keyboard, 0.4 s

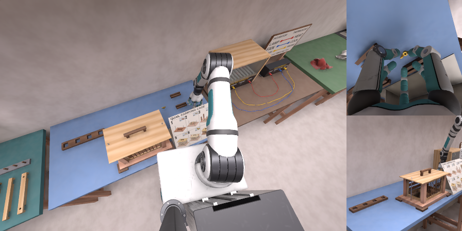R 183 946 657, 0 100 0, 37 0 -93, 42, tips 0 -29 147, 27 -9 147, 17 23 147, -17 23 147, -27 -9 147. Base. Camera 1004, 0 87 50, 100 0 0

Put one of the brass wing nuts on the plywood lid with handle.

> f21 s1 e3 x7 thumb 0 5 -2 index -7 3 -3 middle -5 -5 -3 ring 5 -6 -3 little 7 3 -3
